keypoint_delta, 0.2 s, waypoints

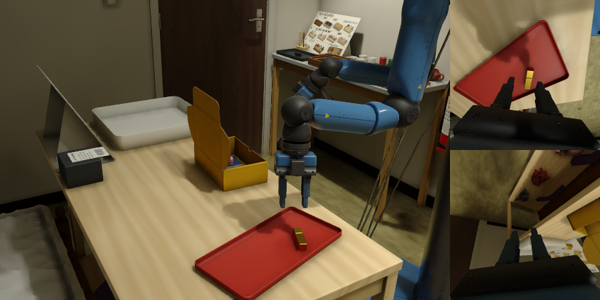R 228 541 1587, -59 78 20, -33 0 -94, 26. L 169 566 979, 0 98 -20, 100 0 0, 44. Base. Camera 663, 0 40 92, 100 0 0

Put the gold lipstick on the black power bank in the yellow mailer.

R500500500 L512520469503498500503499494 B500500500
